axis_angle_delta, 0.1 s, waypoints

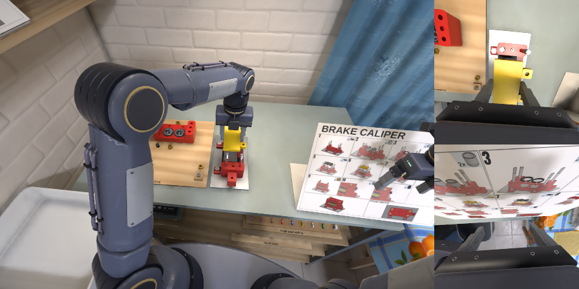R 382 -420 991, 0 0 -100, 12 -99 0, 100. L 494 54 966, 0 0 -100, 13 -99 0, 56. Base. Head 12 50. Camera 48 14 1461, 62 13 -77, 20 -98 0

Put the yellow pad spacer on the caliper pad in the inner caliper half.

right position: 0.0 0.0 0.0; rotation: -0.99 0.13 -0.02 0.1
left position: 0.0 0.0 -0.2; rotation: -0.26 0.49 0.83 0.4; gripper: 4.6
base: 0.1 0.0 0.0
head: 0.2 -0.1
